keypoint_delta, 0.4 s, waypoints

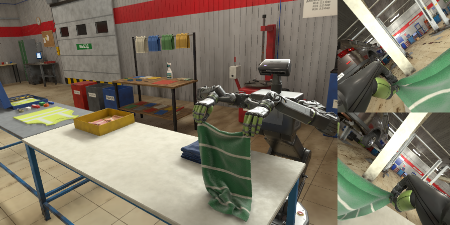R 139 414 1174, -35 83 -43, -52 -55 -65, 0, tips 16 42 122, 17 59 126, 4 55 125, -12 50 122, -28 52 109. L 310 418 1003, -38 84 -39, 59 55 59, 1, tips 16 -37 124, 21 -53 126, 6 -54 126, -13 -46 122, -28 -49 110. Base. Camera 729, -2 29 96, 100 6 0

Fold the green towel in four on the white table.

R503468505490494493490493495t504529484i502479491m501491495r500500500 L501468502489491492494495499t504463481i498522490m499512494r500499500l500499500 B500500500
